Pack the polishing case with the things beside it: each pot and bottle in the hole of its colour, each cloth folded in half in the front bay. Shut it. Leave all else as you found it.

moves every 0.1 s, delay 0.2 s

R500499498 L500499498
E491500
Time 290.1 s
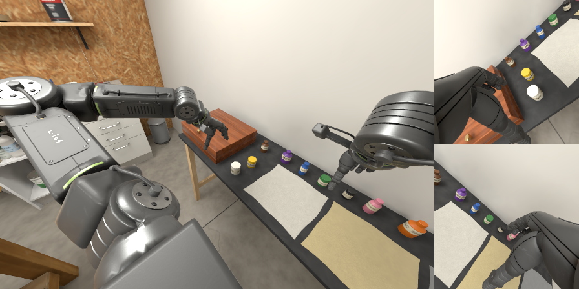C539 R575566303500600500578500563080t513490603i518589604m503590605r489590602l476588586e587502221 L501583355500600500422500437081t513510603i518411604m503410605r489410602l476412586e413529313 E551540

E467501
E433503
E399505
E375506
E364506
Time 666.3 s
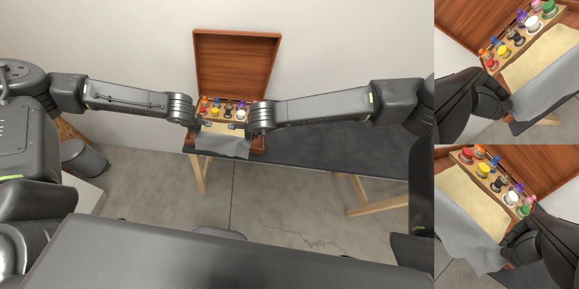C555 R531610336499599487515513598000t510538602i516548605m503548606r489541602l477543592e594533293 L483610343499599488486488402000t512458601i514450607m502455604r489460602l477458592e409539307 E508555

R504512522 L503512522
R504512523500500500500 L503511523500500500500
R504512522 L503512523
R503512523 L503511523
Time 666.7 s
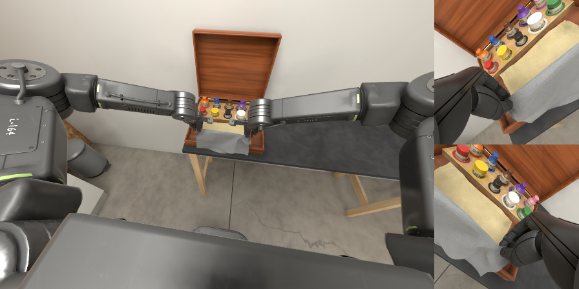C555 R532615343498599486514514598000t510538602i516548605m503548606r489541602l477543592e592536294 L483615350498599487486487402000t512458601i514450607m502455604r489460602l477458592e413540309 E508555

R503512522 L503512522500500500500
R503512522 L504511522
R504511522 L504512522
R504511522 L504512522
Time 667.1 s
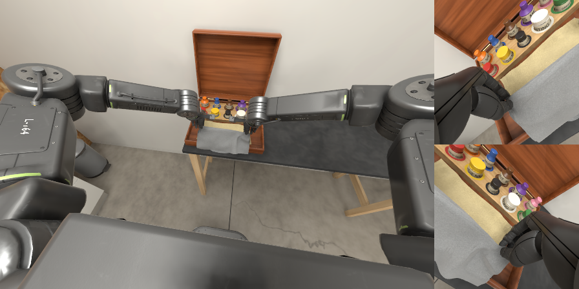C555 R533619350498599486514514598000t510538602i516548605m503548606r489541602l477543592e590540296 L484619357498599486486486402000t512458601i514450607m502455604r489460602l477458592e416543311 E508555

R504511522 L503512522
R504512523 L503512522e517508508
R503512522 L503511523e518506507
R504511523 L503511523
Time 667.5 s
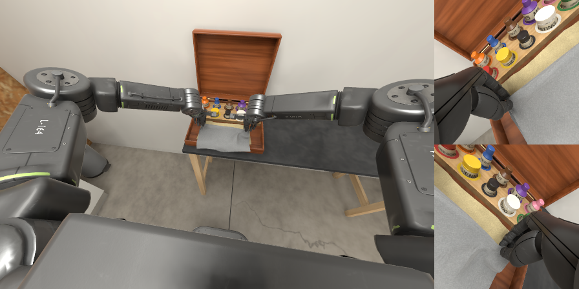C555 R534622358498599486515514598000t510538602i516548605m503548606r489541602l477543592e587543298 L486623365498599486486486402000t512458601i514450607m502455604r489460602l477458592e421546313 E508555

R503511522 L503510523
R503511522 L503511522
R504511522 L503511522
R503512519 L503512519
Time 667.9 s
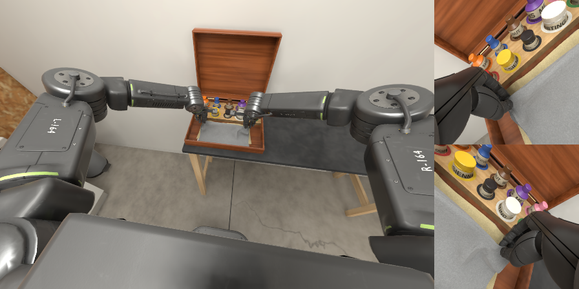C555 R535626365498599486515514598000t510538602i516548605m503548606r489541602l477543592e583546299 L486626372498599486486486402000t512458601i514450607m502455604r489460602l477458592e426547315 E508555

R503512516 L502512516
R502511510 L502511510
R502508506 L501508506
hold
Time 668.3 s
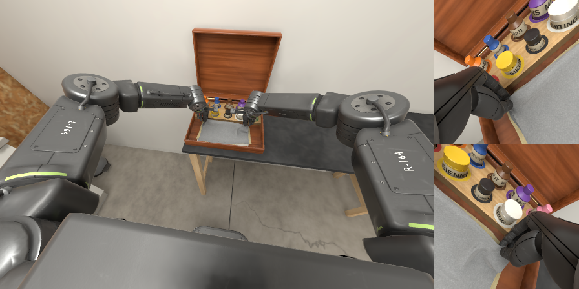C555 R536630371498599486514514598000t510538602i516548605m503548606r489541602l477543592e579551301 L487630378498599486486486402000t512458601i514450607m502455604r489460602l477458592e431551317 E508555

R500502500
hold
hold
hold
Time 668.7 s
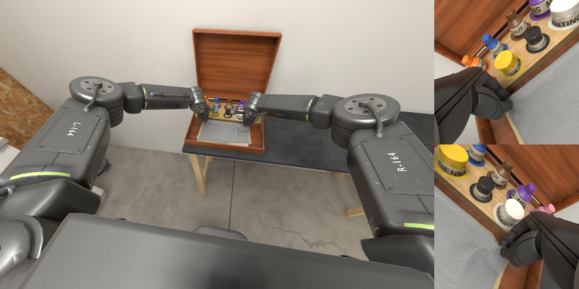C555 R536631373498599486514514598000t510538602i516548605m503548606r489541602l477543592e577553301 L488631380498599486486486402000t512458601i514450607m502455604r489460602l477458592e433553317 E508555

Rt505516492i501487495m501493497r500501500l499502500 Lt503487493i502519493m501504498r500499500l500499500
Rt504504498i501495498m501499498r500507501l499506501 Lt502499499i502509496m501498499r499492500l499496500
Rt503490502i501505500m501506500r500510500l499510501 Lt500514502i502498498m501491500r500488500l499486500
Rt502484503i500509500m500509500r500512500l500511500 Lt499519504i501494499m501489501r500485501l500485500
Rt502483502i500510500m500508500r500510500 Lt499520503i501493499m500489501r501490500
Rt500491501i500506500m500504500l501506499 Lt500510501i501495500m500495501l501494500
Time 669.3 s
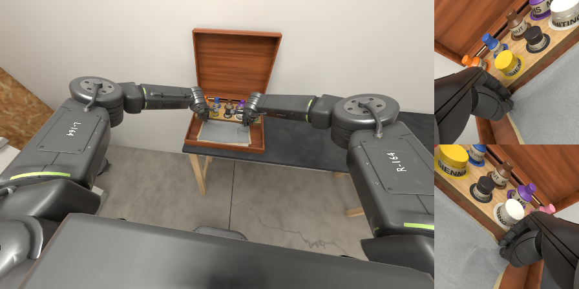C555 R536631373498599486515514598000t511536602i517548605m503549605r489547603l476548592e577553301 L488631380498599486486486402000t513461602i517449606m503452604r489453602l476453592e433553317 E508555

Rt500497500i500502500l501504500 Lt500503500m500499500
Lr500499500
Rt500501500i500499500
L500499499
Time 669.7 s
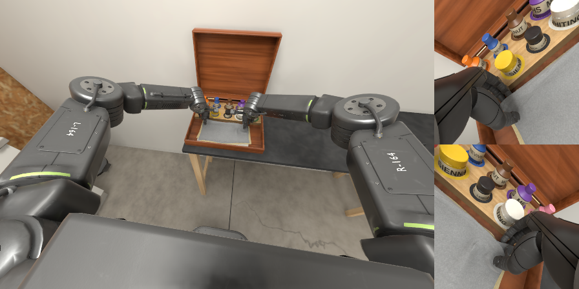C555 R536631373498599486515514598023t513521604i518557605m503557605r489557603l477557592e577553301 L488631380498599486486486402023t513479604i518443605m503443605r490443602l477441592e433553317 E508555

R501499500 L500499500
hold
L501500501
R500499500
R500498500 L501498500
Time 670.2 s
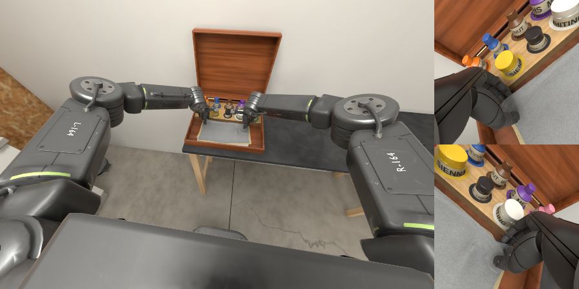C555 R536631373498599486515514598022t513522604i518556605m503557605r489557603l477559592e577553301 L488631380498599486486486402022t512478604i518443605m503443605r490443602l477441592e433553317 E508555

R500496500 L500495500
R500492500 L500491499
R500487500 L500487499
R500482499501500500500 L500482499501500500500
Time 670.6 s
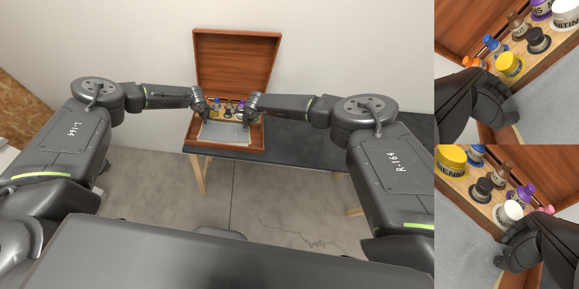C555 R536631373498599486515514598022t513522604i518556605m503557605r489557603l477559592e577553301 L488631380498599486486486402022t512478604i518443605m503443605r490443602l477441592e433553317 E508555

R500477497503500500500 L500477498503500500500
R500471496505500499500e508479499 L500472497505500500500e491483498
R500465495507500499500 L500465495507500499500e487480497
R500463494508500499500 L500463494509500499500
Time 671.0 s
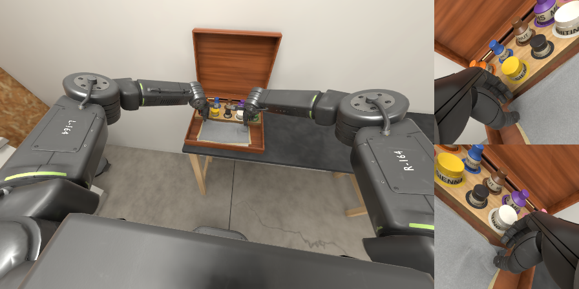C555 R536626373498599488515512598022t513522604i518556605m503557605r489557603l477559592e578550301 L488626380498599488486488402022t512478604i518443605m503443605r490443602l477441592e432551317 E508555

R500464493509500499500 L499464493509500499500
R499472494508500499500 L500472494508500499500
R500482496 L500482496
hold
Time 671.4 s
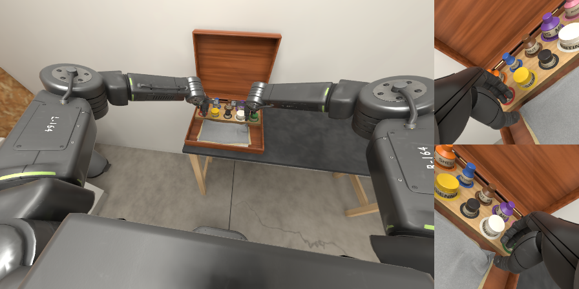C555 R536616372499600497515503599022t513522604i518556605m503557605r489557603l477559592e582543300 L487616380499600497486497401022t512478604i518443605m503443605r490443602l477441592e427545316 E508555

hold
hold
hold
hold
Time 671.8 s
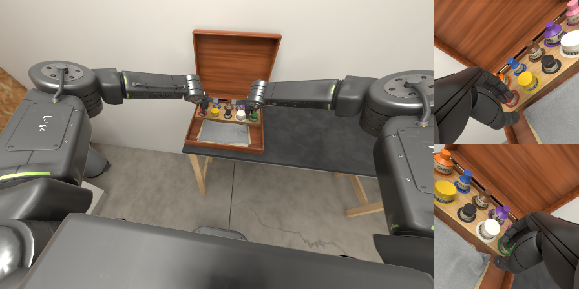C555 R536613372500600500515500599022t513522604i518556605m503557605r489557603l477559592e583540299 L488613379500600500486500401022t512478604i518443605m503443605r490443602l477441592e425543315 E508555

L500499498
hold
Lt500503501i499495502m500503498r500501499
Lt500513502i498485502m500514488r500510494l501505498
Lt500524501i496475500m501520474r501520480l504518490
Lt500527498i496475497m502515464r502522464l506526474
Lt500520497i497483497m501505474r502512462l504518466
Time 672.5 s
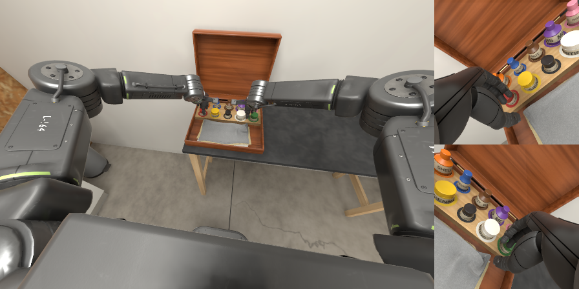C555 R536613372500600500515500599022t513522604i518556605m503557605r489557603l477559592e583540299 L487613379500600500486500401027t512483606i517437607m503449601r490446600l477442592e425543315 E508555

Lm501501487l501508472
Lm500501495l500500487
Lm500500496
Lr500500499l501500498
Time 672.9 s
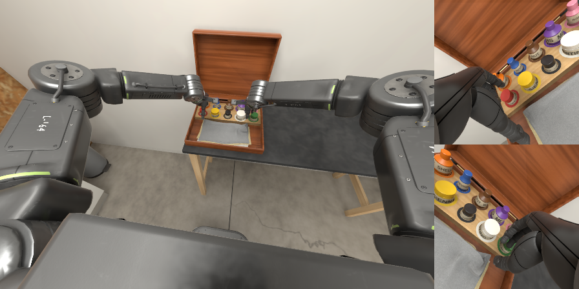C555 R536613372500600500515500599022t513522604i518556605m503557605r489557603l477559592e583540299 L487613379500600500486500401059t512509604i513412604m505463566r492467558l482468557e425543315 E508555

hold
R500496498 L500496499e503496501
R500490498e499493500 L500490499l500500498e503489501
R500482499e499485500 L500481499e502482501
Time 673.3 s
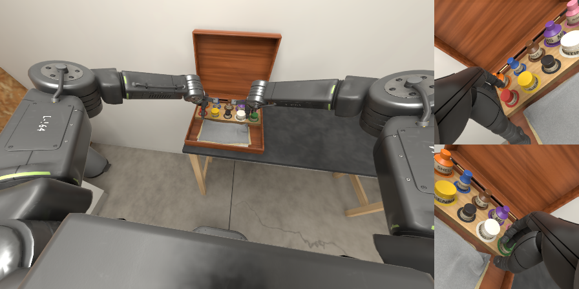C555 R536613372500600500515500599022t513522604i518556605m503557605r489557603l477559592e583540299 L487613379500600500486500401060t512511603i513413604m505463562r492467556l483468552e425543315 E508555

R500473499e499477500 L501473498e502475501
R500466499e500471500 L500466498e501470500
R500463498e500468500 L500463498e501467500
R501464498e499468500 L500464499e501468501
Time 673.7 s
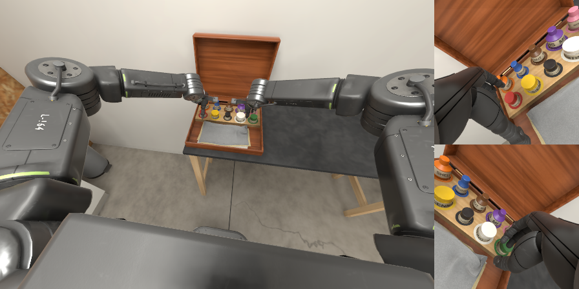C555 R536612372500600500515500599022t513522604i518556605m503557605r489557603l477559592e583541299 L487612379500600500486500401060t512511603i513413604m505463562r492467556l482468551e425543315 E508555

R501467499e499469500 L500466499e502469501
R501467499e499470500 L500467499e502470501
R500470499e499472501 L500470499e502472501
R500469499e499472501 L500470499e502471501
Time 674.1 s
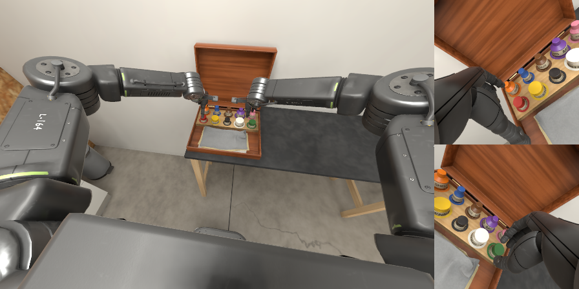C555 R536611372500600500515500599022t513522604i518556605m503557605r489557603l477559592e584540299 L487611379500600500486500401060t512511603i513413604m505463562r492467556l482468551e425543315 E508555

R500470498e499471501 L500469498e502471501
R500468498e499470501 L501468498e502470501
R500469498e498470501 L501468498e502470501
R500469499e498471501 L500469499e502470501
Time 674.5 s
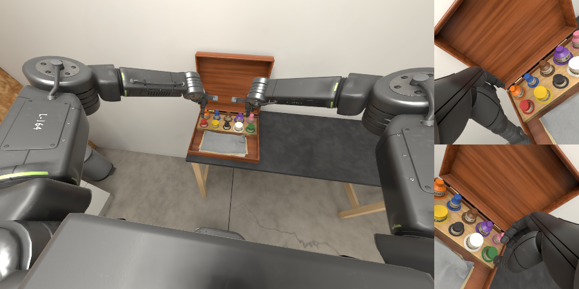C555 R536610372500600500515500599022t513522604i518556605m503557605r489557603l477559592e584540298 L487611379500600500486500401060t512511603i513413604m505463562r492467556l482468551e425543315 E508555

R500473499e498472501 L500473499e503471501
R501478499e498478501 L500479499e503477501
Re498486501 L500486499e503485501
hold
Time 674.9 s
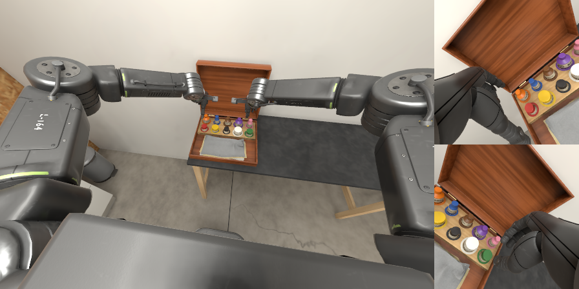C555 R536611372500600500515500599022t513522604i518556605m503557605r489557603l477559592e584540299 L487611379500600500486500401060t512511603i513413604m505463562r492467556l482468551e425543315 E508555

hold
hold
hold
R500498498 L500499498
hold
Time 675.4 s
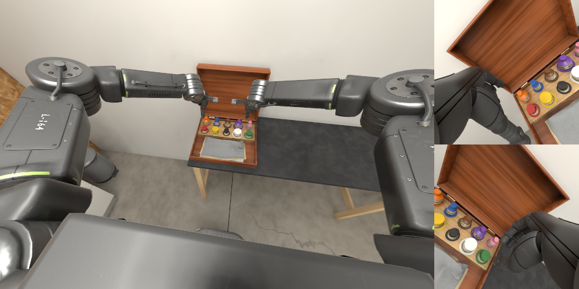C555 R536612372500600500515500599022t513522604i518556605m503557605r489557603l477559592e583539299 L487612379500600500486500401060t512511603i513413604m505463562r492467556l482468551e425542315 E508555

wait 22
R501497499t500505500i500496500m500495500r500494500l500495500 L502497498501503500500t501490501i500505501
R502495499 L503494498502506501500t501485501i500511501
R504490499t500505500i500496500m500495500r500494499l500495500 L506489498503512502500t500485501i500512501
R506485498t500504500i500496500m500495500r500496499l500495500 L508485497504517503500t500487500i500508499
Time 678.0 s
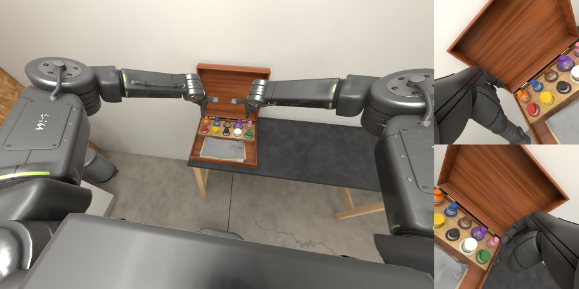C555 R536612372500600500515500599020t513523604i518556605m503556605r489556603l477558592e583539299 L487612379500600500485500401057t512508604i513414605m505463562r492467556l482468551e425542315 E508555

R507482498t500504500i500496500 L510482497504520503500t500494500i500508499
R508481498t500504499i500499500m500499500 L511481496505522504500i500499500
R508481498t501512496i500494498m500497498 L511480497505523504500t500490499i500506500m500500499r500500499l500499499
R508480499t500502500i500499500m500499500 L511480497505523504500t500499500i500503500m500501500r500499500e500490499
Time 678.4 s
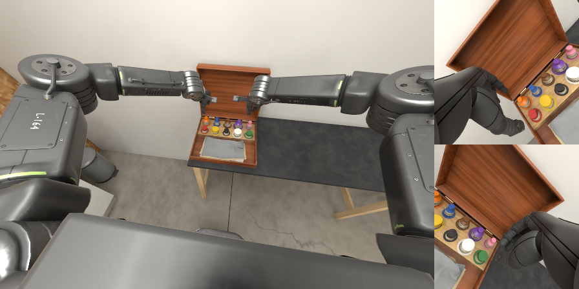C555 R538608372500600500515500599008t513529605i518550605m503549605r489549602l477551592e585537298 L490608379498600504470503405033t513491604i513428605m505463562r492467556l482468551e424540314 E508555

R508480499t500506498i500496499m500497499 L511480497505523503500t500495500i500506500e500490499
R508480499t501510496i500495498m500497499 L511480497505523503500t500503501i500501500m500500501e501489499
R508480498t499495502i500501501m500501501 L511480497506523503500t500502500e501490499
R508481498m500502501 L510480497506523504500
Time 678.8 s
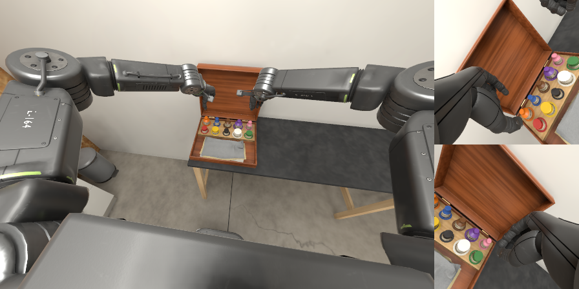C555 R540603372500600500515500599000t513535603i518547605m503547605r489549602l477550592e587534296 L493603378495599510448506415026t513487604i513432606m505464562r492466555l482467550e423537314 E508555

R508480498t500493502 L511480497505523504500
R508480499m500501500 L511480497505523504500
R508480499 L511480497505524503500
R509481499 L510480496505524504500
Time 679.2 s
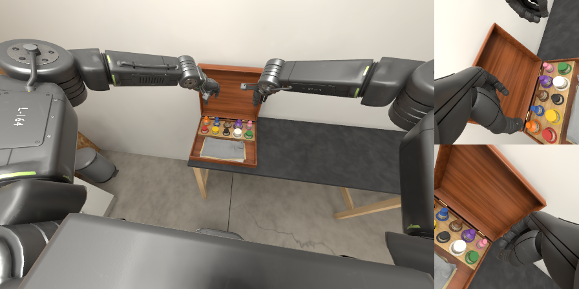C555 R542597372500600500515500599004t512531605i518548605m503548605r489549602l477550592e589531295 L496597378494598517428508431028t513489604i513433606m505463563r492466556l482467550e423534313 E508555

R508480499 L510480497505524503500
R508481498 L510481497505523504500
R508480498 L511481497506523504500
R508480499 L511481496506523504500
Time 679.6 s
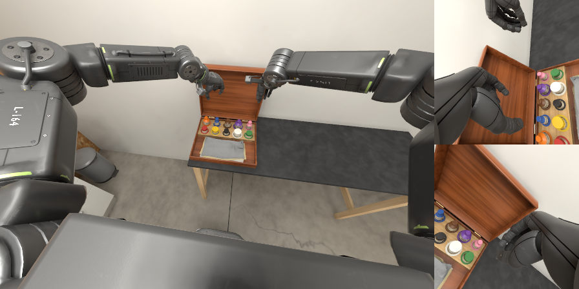C555 R545591372500600500515500599005t513531604i518548606m503548605r489549602l477550592e591529293 L499591378495597523413508452028t513489604i513433606m505463563r492466556l482467550e423533313 E508555

R508480499 L511480496506524504500
R508480499 L510480497505524503500e509505504
R508480499 L510480497505524503500
R508481498500499500500 L509481497505523503500
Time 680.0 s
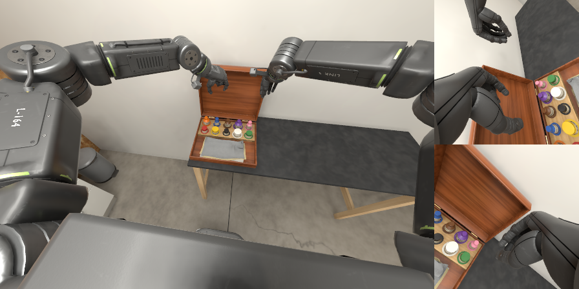C555 R547585372500600500515500599005t513531604i518548606m503548605r489549602l477550592e593526291 L503585378498595530403506475028t513489604i513433606m505463563r492466556l482467550e424535313 E508555

R508482498 L509482497505521504500
R507484498 L508484497504519503500
R505487499 L507487497503515503500
R503491499 L505491497502511502500
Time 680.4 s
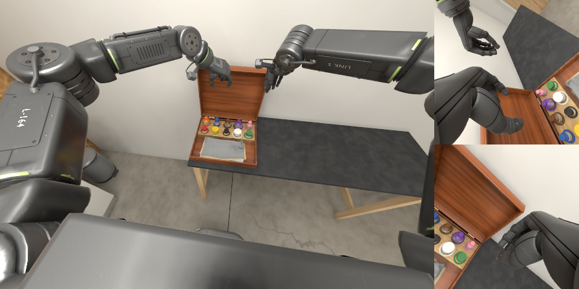C555 R550579372500600500514500599005t513531604i518548606m503548605r489549602l477550592e594524290 L506579377503594535400503500028t513489604i513433606m505463563r492466556l482467550e426536315 E508555

R501494499 L503494498502506501500
R500497498
hold
hold
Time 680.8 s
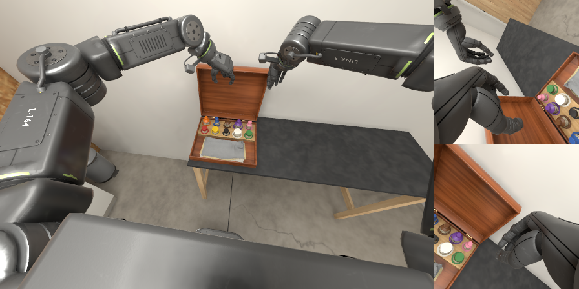C555 R551576372500600500514500599005t513531604i518548606m503548605r489549602l477550592e595523289 L508576377505593537401500514028t513489604i513433606m505463563r492466556l482467550e429536315 E508555

hold
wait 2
B503500500
B510500500
B521500500
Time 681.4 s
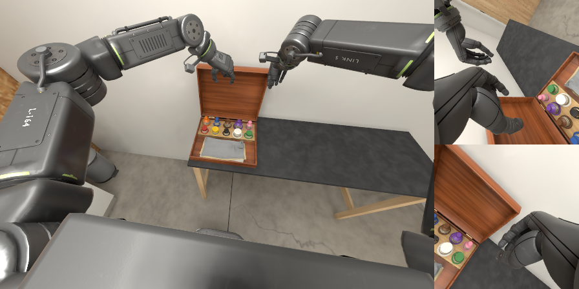C555 R551576372500600500514500599005t513531604i518548606m503548605r489549602l477550592e595523289 L508575377506593538401500515028t513489604i513433606m505463563r492466556l482467550e429536315 E508555

B531500500
B539500501
B544500501
B545500501
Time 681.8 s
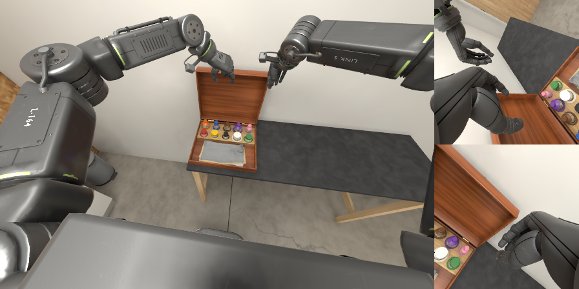C555 R551575373500600500514500599005t513531604i518548606m503548605r489549602l477550592e595523289 L508575378506592538401500515028t513489604i513433606m505463563r492466556l482467550e429537316 E508555

L499498496 B542500500
B536500500
B527500500
B516500500
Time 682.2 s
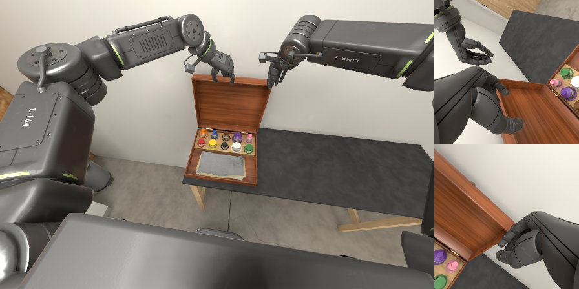C555 R551576372500600500514500599005t513531604i518548606m503548605r489549602l477550592e594523285 L508576377505593537401500515028t513489604i513433606m505463563r492466556l482467550e428536312 E508555

hold
hold
hold
hold
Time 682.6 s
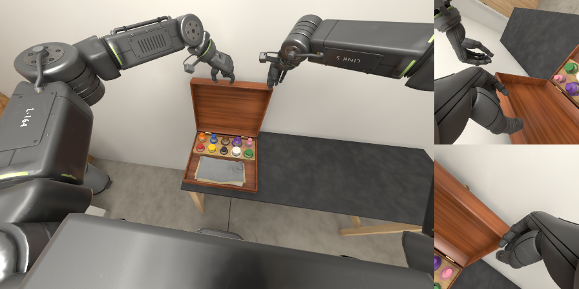C555 R551576371500600500514500599005t513531604i518548606m503548605r489549602l477550592e595522287 L508575376506593537401500515028t513489604i513433606m505463563r492466556l482467550e428536314 E508555

hold
hold
hold
hold
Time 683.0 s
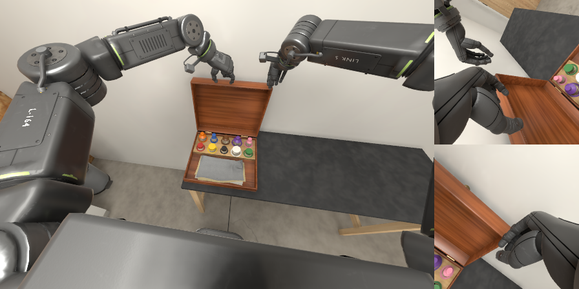C555 R551575372500600500514500599005t513531604i518548606m503548605r489549602l477550592e595523289 L508575377506593538401500515028t513489604i513433606m505463563r492466556l482467550e429536316 E508555

hold
hold
hold
hold
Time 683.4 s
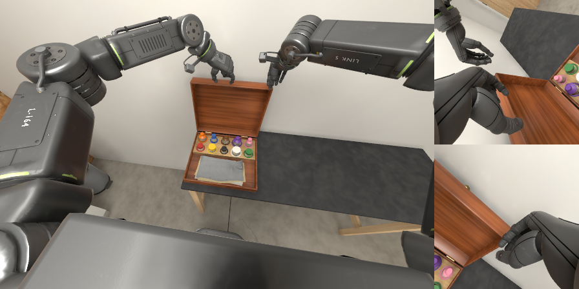C555 R551575372500600500514500599005t513531604i518548606m503548605r489549602l477550592e595523289 L508575377506592538401500515028t513489604i513433606m505463563r492466556l482467550e429536315 E508555

R500501503
R501502508
R502504517
R503506526
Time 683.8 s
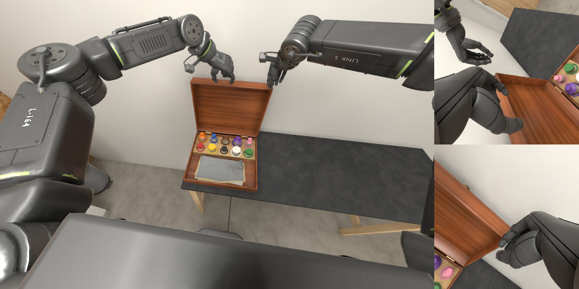C555 R551576373500600500514500599005t513531604i518548606m503548605r489549602l477550592e595523289 L508575377506593537401500515028t513489604i513433606m505463563r492466556l482467550e429536315 E508555

R504508533
R504510536
R504511537
R504513535
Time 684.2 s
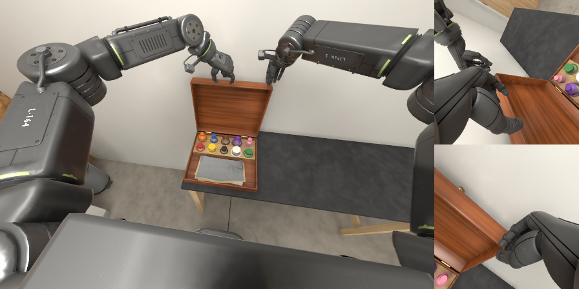C555 R552578381500600499514501599005t513531604i518548606m503548605r489549602l477550592e590526293 L508575377505592538401500515028t513489604i513433606m505463563r492466556l482467550e429536316 E508555

R504517527501501499500
R503520519
R502518510
R501515505
